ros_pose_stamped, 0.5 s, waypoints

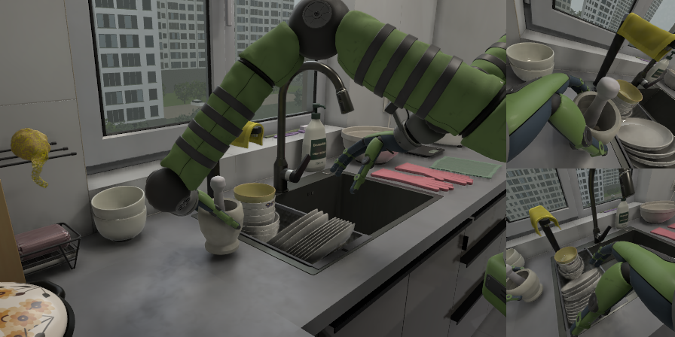R 418 413 183, 3 63 -77, 100 -5 1, 118, tips 15 -27 141, 23 110 144, 6 110 144. L 436 696 96, 40 -64 -65, -85 -53 1, 96, tips 15 11 145, 23 -99 144, 6 -99 144. Camera -430 725 474, 95 -11 -29, -12 -99 0
right_pose: {position: {x: 0.4182, y: 0.4129, z: 0.1833}, orientation: {x: -0.681, y: -0.650, z: -0.245, w: 0.230}}
right_gripper: {position: 0.1181}
right_thumb: {thumb_x: 0.0147, thumb_y: -0.0273, thumb_z: 0.1409}
right_index: {index_x: 0.0233, index_y: 0.1099, index_z: 0.1442}
right_middle: {middle_x: 0.0060, middle_y: 0.1099, middle_z: 0.1439}
left_pose: {position: {x: 0.4358, y: 0.6959, z: 0.0962}, orientation: {x: 0.795, y: -0.441, z: 0.362, w: 0.204}}
left_gripper: {position: 0.0956}
left_thumb: {thumb_x: 0.0148, thumb_y: 0.0113, thumb_z: 0.1445}
left_index: {index_x: 0.0231, index_y: -0.0994, index_z: 0.1435}
left_middle: {middle_x: 0.0061, middle_y: -0.0992, middle_z: 0.1436}

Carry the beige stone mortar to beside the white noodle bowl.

right_pose: {position: {x: 0.4180, y: 0.4126, z: 0.1832}, orientation: {x: -0.681, y: -0.650, z: -0.245, w: 0.230}}
right_thumb: {thumb_x: 0.0149, thumb_y: -0.0266, thumb_z: 0.1416}
right_index: {index_x: 0.0232, index_y: 0.1098, index_z: 0.1442}
right_middle: {middle_x: 0.0060, middle_y: 0.1102, middle_z: 0.1439}
left_pose: {position: {x: 0.5470, y: 0.7600, z: 0.0971}, orientation: {x: 0.796, y: -0.441, z: 0.363, w: 0.201}}
left_gripper: {position: 0.0814}
left_thumb: {thumb_x: 0.0171, thumb_y: -0.0136, thumb_z: 0.1457}
left_index: {index_x: 0.0221, index_y: -0.0784, index_z: 0.1432}
left_middle: {middle_x: 0.0065, middle_y: -0.0874, middle_z: 0.1430}
